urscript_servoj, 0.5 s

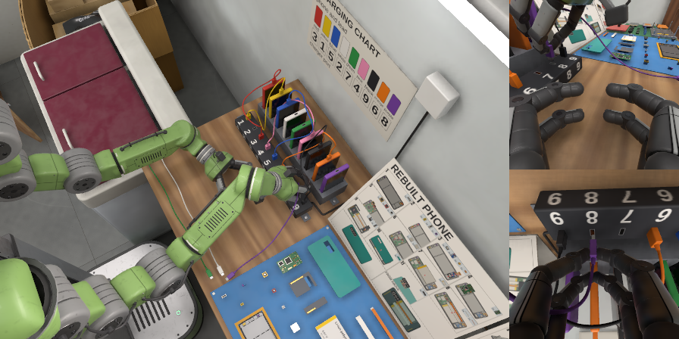R joints -13 10 28 76 18 -89 -52, 687 -96 87, 64 0 -77, 0 100 0, 2, tips 19 -10 145, 18 8 145, -18 4 147, -18 -5 147. L joints 0 -15 50 50 98 -79 22, 550 -28 48, 36 -89 -27, -93 -37 0, 24, tips 18 20 131, 18 -20 131, -18 -20 130, -18 19 130. Torso joints 733. Base. Camera 366 -433 1172, 19 37 -91, 87 -49 -2
servoj([-0.2225, 0.1794, 0.4830, 1.3190, 0.3122, -1.5507, -0.9048]) # right
rq_move(251) # right
set_thumb([0.019, -0.010, 0.145]) # right
set_index([0.018, 0.008, 0.145]) # right
set_middle([-0.018, 0.004, 0.147]) # right
set_ring([-0.018, -0.005, 0.147]) # right
servoj([-0.0029, -0.2697, 0.8644, 0.8642, 1.7113, -1.3855, 0.3881]) # left
rq_move(206) # left
set_thumb([0.018, 0.020, 0.131]) # left
set_index([0.018, -0.020, 0.131]) # left
set_middle([-0.018, -0.020, 0.130]) # left
set_ring([-0.018, 0.019, 0.130]) # left
set_torso([0.733])
set_base([0.000, 0.000, 0.0000])

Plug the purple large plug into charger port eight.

servoj([-0.2283, 0.1839, 0.4805, 1.3123, 0.3021, -1.5550, -0.9023]) # right
rq_move(255) # right
set_thumb([0.019, 0.019, 0.127]) # right
set_index([0.018, -0.031, 0.116]) # right
set_middle([-0.018, -0.040, 0.111]) # right
set_ring([-0.018, 0.038, 0.112]) # right
rq_move(207) # left
set_thumb([0.018, 0.021, 0.131]) # left
set_middle([-0.018, -0.019, 0.130]) # left
